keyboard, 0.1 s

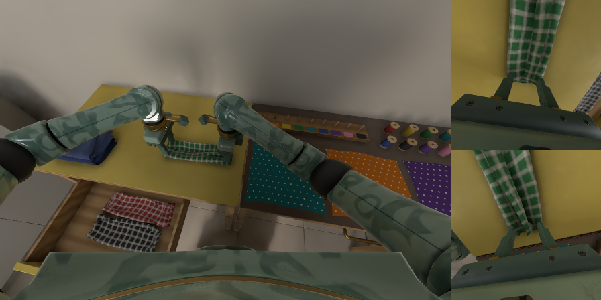R 11 512 311, 0 100 0, 21 0 98, 46. L -208 513 341, 0 100 1, -20 1 -98, 47. Base. Head 0 58. Camera 1307, 0 85 53, 100 0 0

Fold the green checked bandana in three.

R> r1 w3 z17 L> r1 w3 z17
